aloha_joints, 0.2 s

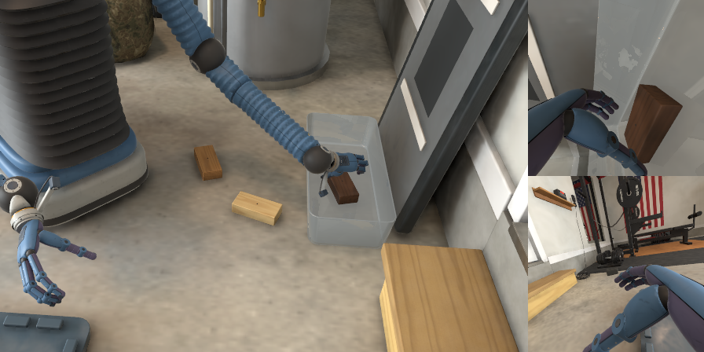R joints 25 41 -38 111 -43 -52 145, 719 -262 309, 77 39 -50, 55 -80 23, 116, tips 15 -27 139, 23 111 142, 6 111 142, -11 112 137. L joints 41 22 -7 56 -37 -75 58, 687 678 71, -42 45 -79, -55 -81 -18, 106, tips 15 20 141, 23 -101 142, 6 -102 142, -10 -95 138. Torso joints 62. Camera 1478 -483 1191, -54 54 -64, 67 74 5
[0.711, 0.382, -0.124, 0.969, -0.645, -1.306, 1.019, 0.91, 0.015, 0.020, 0.141, 0.023, -0.101, 0.142, 0.006, -0.102, 0.142, -0.010, -0.095, 0.138, 0.436, 0.720, -0.658, 1.936, -0.745, -0.908, 2.531, 1.00, 0.015, -0.027, 0.139, 0.023, 0.111, 0.142, 0.006, 0.111, 0.142, -0.011, 0.112, 0.137, 0.062]

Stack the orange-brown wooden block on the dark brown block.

[0.658, 0.412, -0.102, 1.147, -0.597, -1.398, 0.933, 0.92, 0.015, 0.021, 0.141, 0.023, -0.101, 0.142, 0.006, -0.100, 0.142, -0.010, -0.101, 0.138, 0.436, 0.720, -0.658, 1.935, -0.745, -0.908, 2.531, 1.00, 0.015, -0.027, 0.139, 0.023, 0.111, 0.142, 0.006, 0.111, 0.142, -0.011, 0.111, 0.137, 0.062]
